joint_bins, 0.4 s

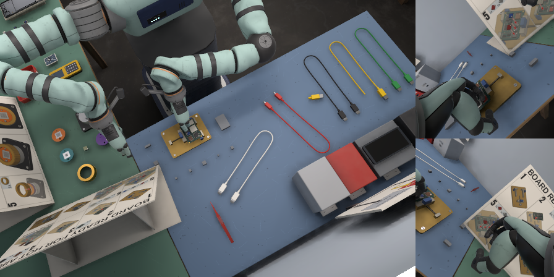R joints 142 108 -123 138 -132 71 -133, 467 -307 92, 0 0 -100, 100 -5 0, 15, tips 14 20 91, 14 59 92, 5 37 62. L joints 93 13 -64 101 92 -131 146, 452 -130 21, -10 -10 -99, -99 -1 10, 13, tips 15 -21 90, 14 -57 91, 5 -37 62. Torso joints 128. Base. Camera 846 -132 1000, -29 5 -95, 46 88 -10

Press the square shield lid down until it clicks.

128 128 128 128 128 128 128 48 128 128 128 128 128 128 128 128 128 128 129 128 129 128 128 128 44 128 128 128 128 128 128 128 128 128 128 128 128 128
